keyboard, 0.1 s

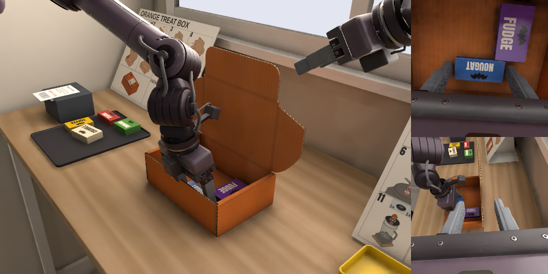R 169 166 561, -52 58 63, 77 -1 64, 46. L -19 451 617, 18 97 16, 64 0 -77, 85. Base. Camera 471, 0 47 88, 100 0 0

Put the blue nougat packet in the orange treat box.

L> r2
